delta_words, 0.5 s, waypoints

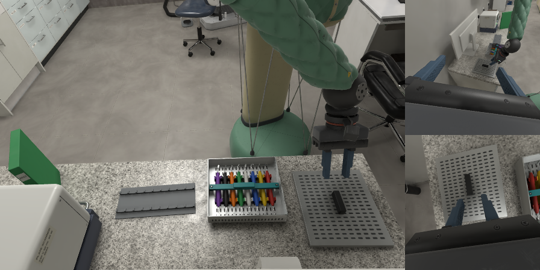R 291 561 347, 1 86 -51, -100 -1 -2, 37. L 640 199 342, -86 37 -36, -25 31 92, 110. Base. Camera 643, -6 75 66, 100 8 0

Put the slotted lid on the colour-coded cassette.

R right 5 down 7 tipaway 0 L right 0 B500500500
